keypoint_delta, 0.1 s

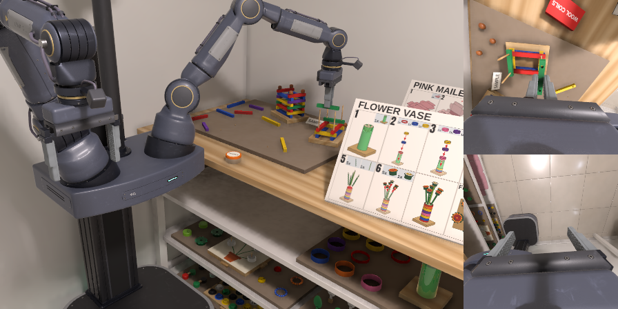R -269 337 745, 0 100 0, -71 0 -70, 110. L 341 442 1497, 0 100 0, -50 0 -87, 11. Base. Camera 1426, 0 39 92, 100 0 0

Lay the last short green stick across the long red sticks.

R500500500500500500500500500 L501509501502499504497499496
